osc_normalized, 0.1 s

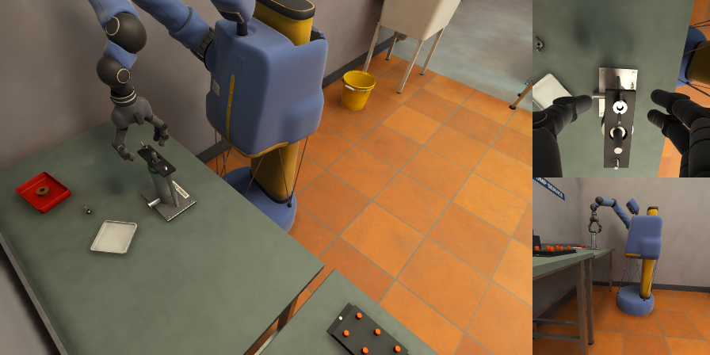R 538 158 1018, -4 -2 -100, -99 -14 4, 77, tips 0 -51 176, 15 49 177, -15 49 177. Base. Camera 689 932 1697, -42 -50 -76, -79 61 4

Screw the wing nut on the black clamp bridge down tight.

[-0.032, -0.013, 0.019, 0.004, -0.010, 0.000, -0.05, 0.000, 0.000, 0.000, 0.000, 0.000, 0.000, 0.000, 0.000, 0.000, 0.000, 0.000, 0.000]
